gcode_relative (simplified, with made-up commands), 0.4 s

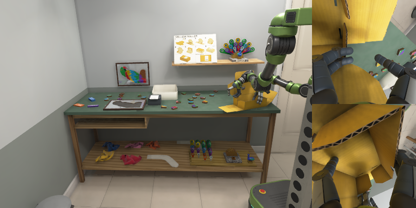R 572 -26 39, -19 40 -90, -93 21 30, 124, tips 0 -72 145, 12 67 147, -12 71 146. L 637 174 91, 12 37 -92, -13 92 36, 45, tips 0 32 130, 12 -30 131, -12 -30 131. Base. Camera -1051 1170 703, 93 -17 -33, -20 -98 -4

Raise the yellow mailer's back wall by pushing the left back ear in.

T1 G91 G1 X0.0 Y0.0 Z0.0 A0.0 B0.0 C0.0 S121.7
T2 G91 G1 X-29.5 Y-0.6 Z-9.6 A-1.1 B7.3 C-2.0 S47.1
T2 M100 (index) 0.0 -0.1 -0.4
